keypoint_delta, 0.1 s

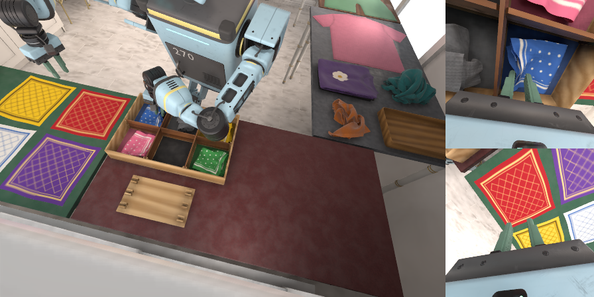R -581 569 649, 0 100 0, -44 0 -90, 30. L -232 748 625, -10 100 2, -97 -10 22, 20. Base. Camera 793, 7 86 51, 100 -9 0

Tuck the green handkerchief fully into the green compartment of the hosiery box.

R500500500 L501489499508501500509498500 B500500500
